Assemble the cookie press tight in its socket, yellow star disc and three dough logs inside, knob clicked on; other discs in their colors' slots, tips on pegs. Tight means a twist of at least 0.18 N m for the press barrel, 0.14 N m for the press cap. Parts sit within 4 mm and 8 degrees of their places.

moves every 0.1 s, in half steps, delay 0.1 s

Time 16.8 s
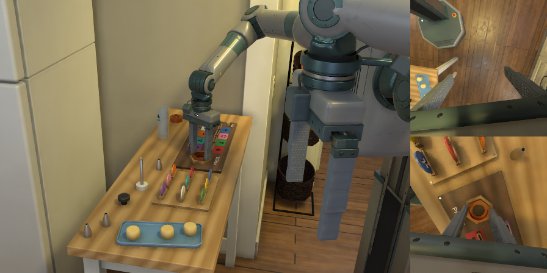C525 R501681598500600500424500565053e550575655 L539586380500600500512500401128e611528336

hold
R501498499500500500513
hold
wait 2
R500496500
R501480499
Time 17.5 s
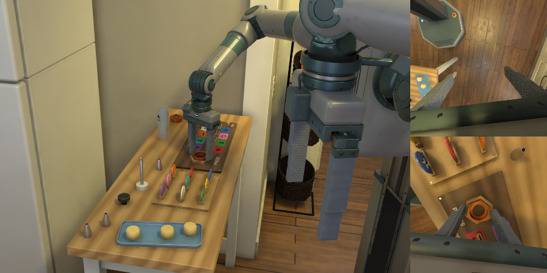C525 R501681598500600500424500565066e549575655 L539586380500600500512500401128e611528336

R503462489500496500500
R507448456499486501500
R510444418500476500500
R515450382500466500500
R516460362500460500460e402516451
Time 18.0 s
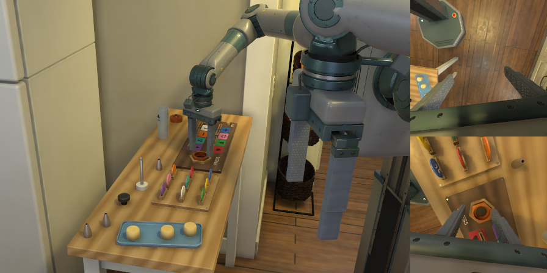C525 R502674590500600500419500559066e545575653 L539586381500600500512500401128e611528336

R518468352500458500460e387520437
R518472349500456500469
R521478350500456500500
R521486355499458499500
R518502379499464499500
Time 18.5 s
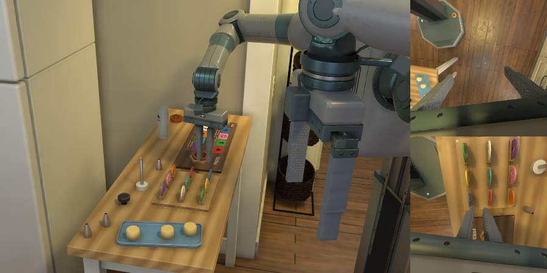C525 R505668561500600501406499533020e522580638 L539586380501600500512500401128e611528336

R512514409499472499500
R509516444
hold
hold
hold
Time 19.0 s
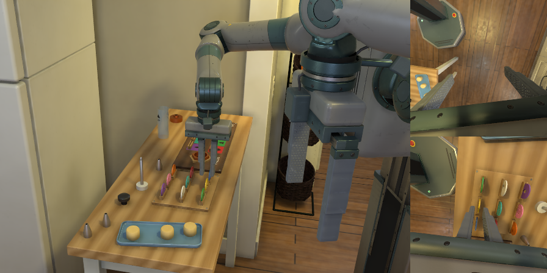C525 R506670546500600500402500518020e513585628 L539586380500600500512500401128e611528336

hold
hold
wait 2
R503500503
R501500504
hold
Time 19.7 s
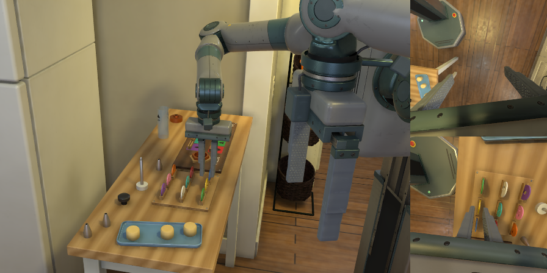C525 R506670546500600500402500518020e513585628 L539586380500600500512500401128e611528336

hold
hold
R501508501
R500518500
R500526500e496506496
R503528500e497510494
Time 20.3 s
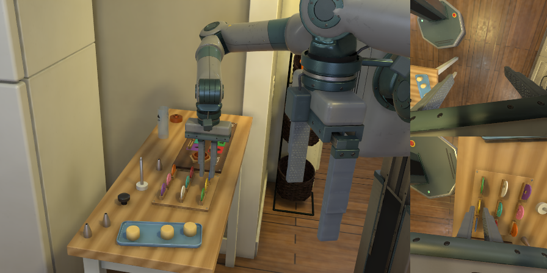C525 R506672546500600500402500518020e513586628 L539586380500600500512500401128e611528336

R503520500
R501510501500500503480
R501504501
hold
R501500501500500500500
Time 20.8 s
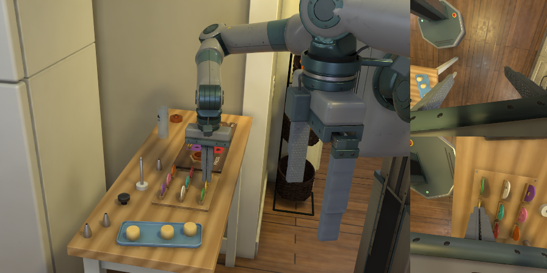C525 R506675546499600500402499518002e513587628 L539586380500600500512500401128e611528336

R501496501
R501482501
R498464504499500499500
R489448521498502491500
R475446541495506480500
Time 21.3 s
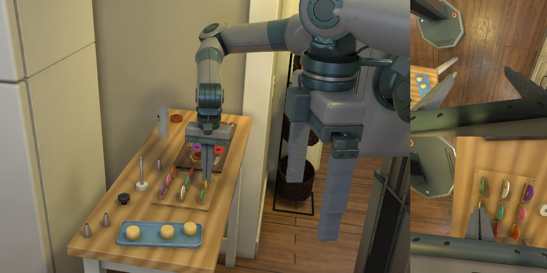C525 R506672546500600500402500518002e514585629 L539586380500600500512500401128e611528336

R465462575492512461500
R460480603487518447500
R468494623482522438500
R479498635478524436500
R494500640476524438500
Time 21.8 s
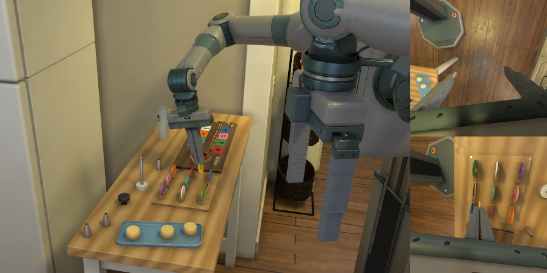C525 R499667563530595492409531527002e523579639 L539586380500600500512500401128e611528336

R501500642475522436500e529506520
R504504639474522438500
R503510632475520442500
R503520608478516455500
R503528578483512467500
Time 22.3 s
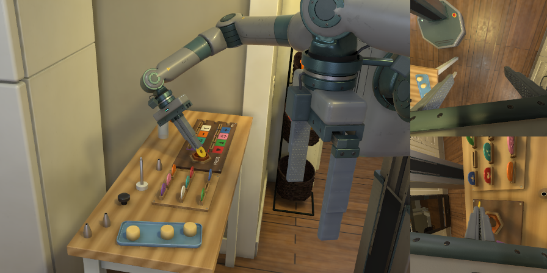C525 R499668591563571470436570530002e526583641 L539586380500600500512500401128e611528336

R505522544
R506514522496502490500
R504504507
hold
hold
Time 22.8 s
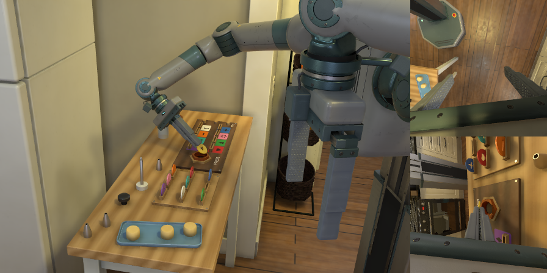C525 R499672599570561463446579528002e524587638 L539586381500600500512500401128e611528336

hold
R501510501
R501520501
R501530501
R503532500
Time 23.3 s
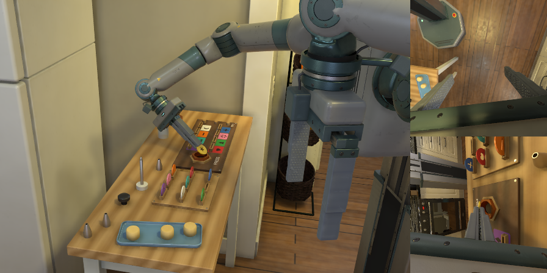C525 R499673599570561463446579528002e523588637 L539586380500600500512500401128e611528336

R503524500501500501500
hold
hold
hold
hold
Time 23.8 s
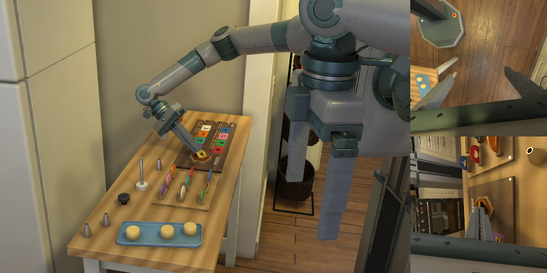C525 R499677599570562463445579529002e523590636 L539586380500600500512500401128e611528336

R503498500
R504496499500500500510
R504496499500500500507
hold
hold
R500496500
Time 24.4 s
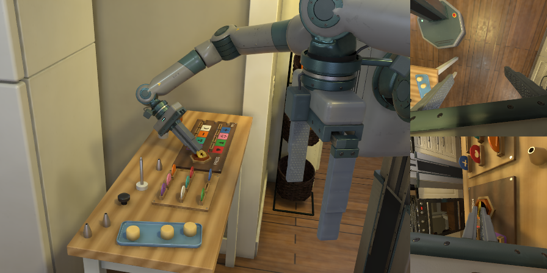C525 R499677599570562463445579529008e523590637 L539586380500600500512500401128e611528336

R490488504
R480476510
R475460514
R475444520503496503500
R469428541506480516500
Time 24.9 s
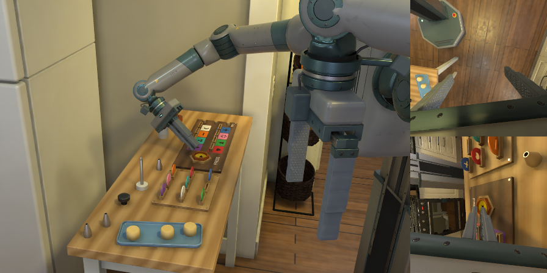C525 R496672601570562464445579529008e522588636 L539586380500600500512500401128e611528336

R461418567513462529540
R450424588515448543540
R442438603514438552540e521428529
R435452607511434557518
R430460611508432560500
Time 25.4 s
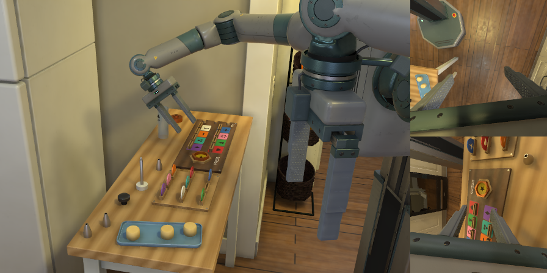C525 R486659617557582491419557511066e526575642 L539586380500600500512500401128e611528336

R428464608501432561500
R426466606495430561500
R427470601490430560500
R427476595484432557500
R436490582483440550500
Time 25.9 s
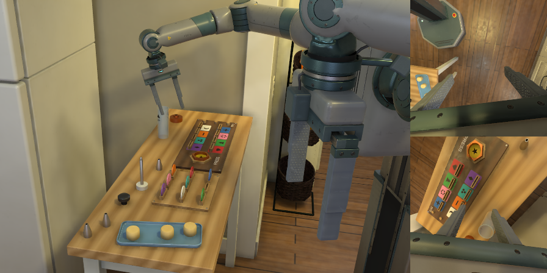C525 R471653638519598505407519467066e540568651 L539586381500600500512500401128e611528336

R450502567485452540500
R468508542489470526500
R483506523495484515500
hold
R499498501
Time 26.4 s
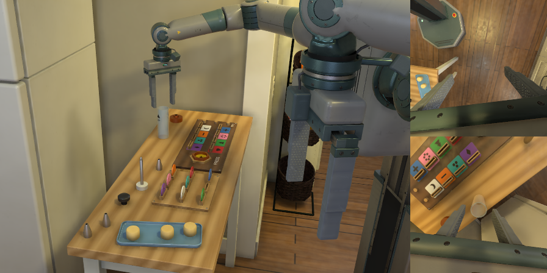C525 R464654647500600500415500447066e547568655 L539586381500600500512500401128e611528336

hold
R503496500500500500500
R503498500
hold
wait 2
R503498497
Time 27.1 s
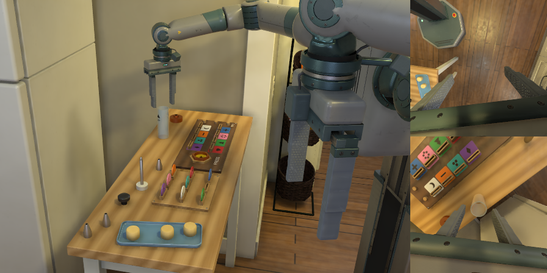C525 R464654647500600500415500447066e547568655 L539586381500600500512500401128e611528336

R503498495
hold
hold
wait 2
R501504501
R503514503
